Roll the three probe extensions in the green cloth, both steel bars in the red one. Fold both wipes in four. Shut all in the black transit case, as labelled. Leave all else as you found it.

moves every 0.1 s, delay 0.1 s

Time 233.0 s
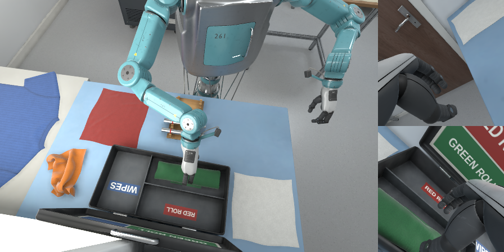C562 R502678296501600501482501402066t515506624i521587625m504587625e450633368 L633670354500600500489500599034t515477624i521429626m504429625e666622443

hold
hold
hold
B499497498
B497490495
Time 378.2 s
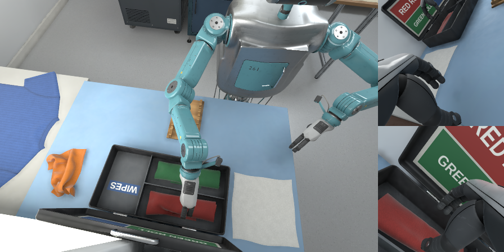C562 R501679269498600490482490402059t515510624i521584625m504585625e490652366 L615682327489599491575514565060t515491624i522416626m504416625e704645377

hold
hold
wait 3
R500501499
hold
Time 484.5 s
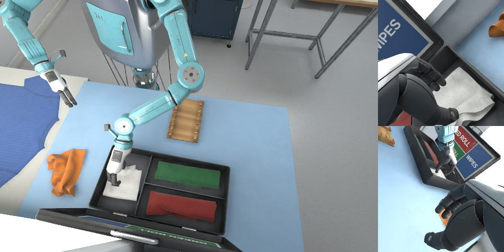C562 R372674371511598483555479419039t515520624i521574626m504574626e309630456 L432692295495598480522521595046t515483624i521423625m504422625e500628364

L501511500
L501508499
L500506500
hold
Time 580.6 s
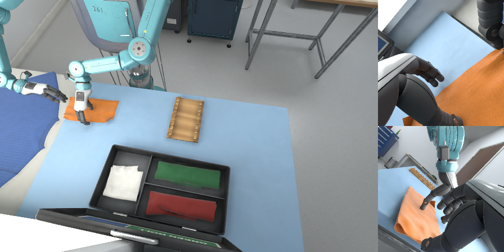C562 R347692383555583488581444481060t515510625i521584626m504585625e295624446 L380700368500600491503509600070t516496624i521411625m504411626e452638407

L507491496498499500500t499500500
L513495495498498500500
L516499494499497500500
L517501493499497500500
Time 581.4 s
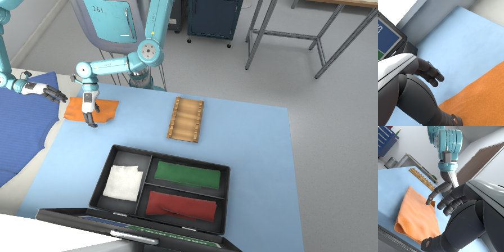C562 R347692383555583488581444481060t515510625i521584626m504585625e295624446 L392698362501599487497513599070t515496624i521411625m504411626e462639404

L517501492499496500500
L516502491499496500500
L515504490500496500500
L514503489
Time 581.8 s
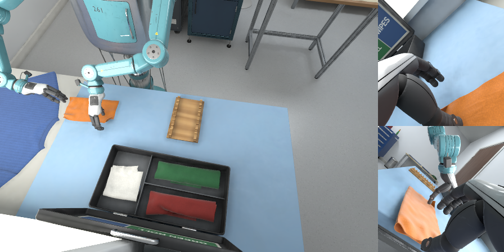C562 R347692383555583488581444481060t515510625i521584626m504585625e295624446 L399699358501599486491514599070t515496624i521411625m504411626e467639403

L513502487500499500500
L511501487
L509501489
L507500491
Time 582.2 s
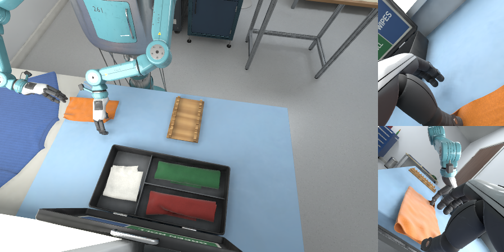C562 R347692383555583488581444481060t515510625i521584626m504585625e295624446 L404700353501599486490514599070t515496624i521411625m504411626e470638403

L505500494
L502501497
L500502499
L500502500
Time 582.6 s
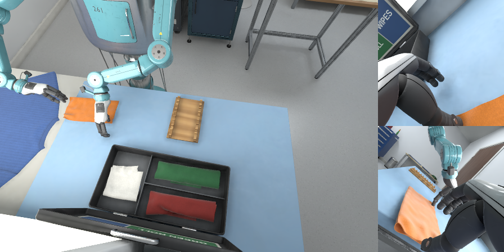C562 R347692383555583488581444481060t515510625i521584626m504585625e295624446 L405701351501599486490514598070t515496624i521411625m504411626e471638403

L500502500
R501502500
R501504499
R502506499
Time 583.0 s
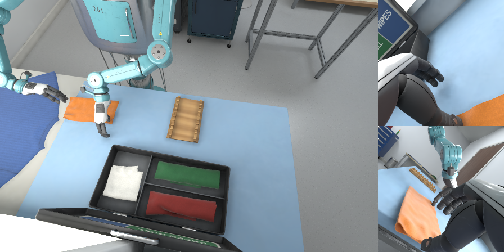C562 R347693383555583488581444481060t515510625i521584626m504585625e295625445 L405701351501599486490514599070t515496624i521411625m504411626e470638403

R502508500
R503511500 L501497500t500499500
R504512500 L501491500499500500500
R504512499 L503483499498500500500e506491494
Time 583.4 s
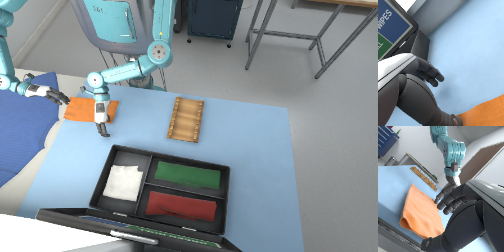C562 R348697383555583488581444481060t515510625i521584626m504585625e298628444 L405699352501599486490514598070t515496624i521411625m504411626e471638402

R503512499 L505478501497501500500
R502512500m500499500 L510476506496504500500
R503512500m500500501 L515475512495506500500
R503512500t500504500i500498500m500499500 L518475515494507500500
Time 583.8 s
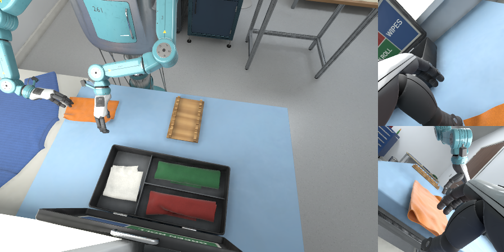C562 R350702382555583488581444481060t515510625i521584626m504584625e301631443 L409689354500598480495520598070t515495624i521411625m504411626e480634400

R504512500t500501500i500499500m500499500 L517476515494508499500
R506509499t500504500i500497500m500498500 L517476515494508499500e529488499
R509506498t500499500i500500499m500499500 L517477515495507500500
R510503499t500499500i500500499m500499500 L516479513495506500500
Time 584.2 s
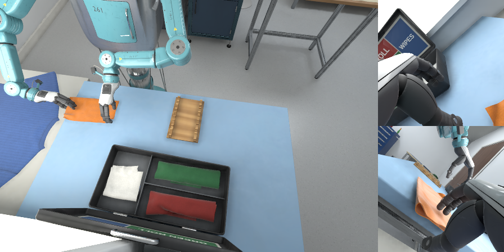C562 R352706382555583488581444481055t515512625i521582625m504583626e304634441 L417678360498596471506529596070t515495624i521411625m504411626e493629400

R510501499i500501500 L514482511496506500500
R508500499 L510486509497505500500
R505500499 L507491506498503500500
L504496503
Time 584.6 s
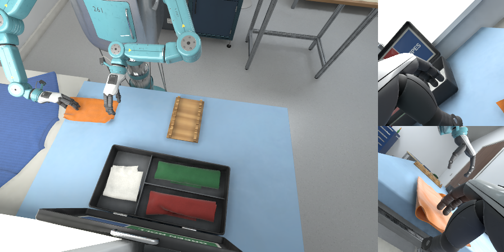C562 R356706382555583488581444481057t515511625i521583625m504583625e304634441 L421672364495594466513534593070t515495624i521411625m504411626e500627402

R501500500 L501499501
hold
hold
R499499500t500502500i500497500m500497500
R498497501t500503500m500499500
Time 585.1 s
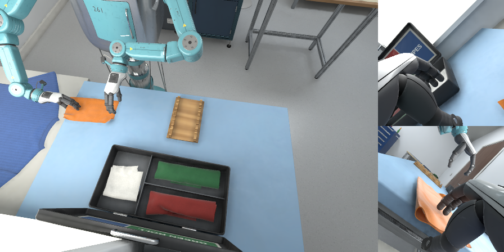C562 R356706382555583488581444481056t515511625i521582625m504582626e304634441 L422672364495594466513534593070t515495624i521411625m504411626e501627402

R497496501t501510499i500494500m500497499
R497496501t500503500i500496500m500495500
R497496500t500504500i500495500m500495500
R497496500t499503500i500495500m500495500
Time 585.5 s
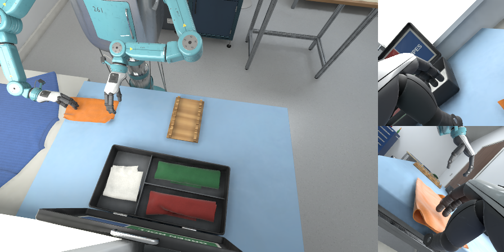C562 R355705382555583488581444481045t515517624i521576625m504577625e303633442 L422672364495594466513534593070t515495624i521411625m504411626e501627402

R498496501t500504500i500495500m500495500
R498496501t500504500i500495500m500495500
R497496500t500504500i500496500m500495500
R497497500t500504500i500495500m500495500
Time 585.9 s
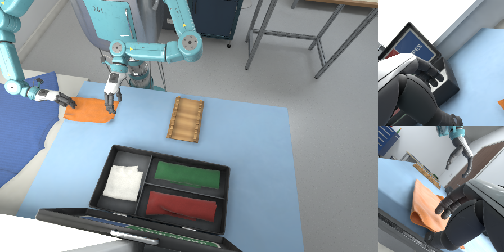C562 R353703382555583488581444481034t515522624i521570625m504571625e301632442 L422672364495594466513534593070t515495624i521411625m504411626e501627402

R497498501t500504500i500496500m500495500
R498498501t500504500i500495500m500495500
R498498501t500505500i500496500m500496500
Rt500505500
